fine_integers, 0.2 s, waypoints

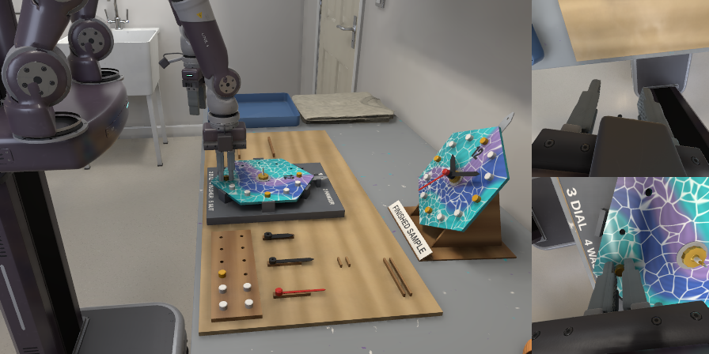R 387 -80 72, 0 1 -100, 100 -1 0, 12. L 315 252 130, 0 0 -100, -29 -96 0, 51. Base. Camera 379 -992 530, 10 88 -46, 99 -11 0
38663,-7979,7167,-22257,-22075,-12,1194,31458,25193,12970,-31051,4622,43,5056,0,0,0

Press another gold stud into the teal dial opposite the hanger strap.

38608,-7969,6912,-22266,-22076,-33,0,31457,25186,12968,-31045,4622,44,5056,16,-17,0
